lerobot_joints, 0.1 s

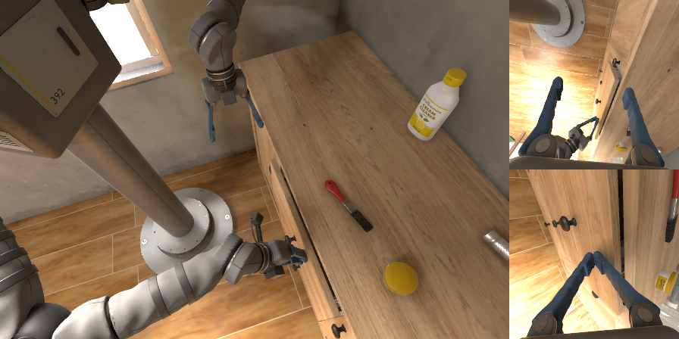R joints 46 41 -69 86 60 -49 -59, 649 -186 163, 53 30 -79, 69 39 61, 0. L joints 75 37 -82 121 111 -107 57, 427 79 340, 6 -12 -99, 87 49 -1, 124. Camera 643 -361 902, -20 49 -85, 97 22 -10
{"right_j1.pos": 45.9, "right_j2.pos": 40.8, "right_j3.pos": -68.6, "right_j4.pos": 86.0, "right_j5.pos": 60.3, "right_j6.pos": -49.2, "right_j7.pos": -58.9, "right_grip.pos": 0, "left_j1.pos": 74.7, "left_j2.pos": 36.5, "left_j3.pos": -81.8, "left_j4.pos": 121.1, "left_j5.pos": 110.5, "left_j6.pos": -107.1, "left_j7.pos": 56.8, "left_grip.pos": 100}

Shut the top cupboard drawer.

{"right_j1.pos": 46.8, "right_j2.pos": 39.5, "right_j3.pos": -68.5, "right_j4.pos": 84.3, "right_j5.pos": 60.7, "right_j6.pos": -48.9, "right_j7.pos": -59.7, "right_grip.pos": 0, "left_j1.pos": 74.7, "left_j2.pos": 36.5, "left_j3.pos": -81.7, "left_j4.pos": 121.1, "left_j5.pos": 110.5, "left_j6.pos": -107.0, "left_j7.pos": 56.8, "left_grip.pos": 100}
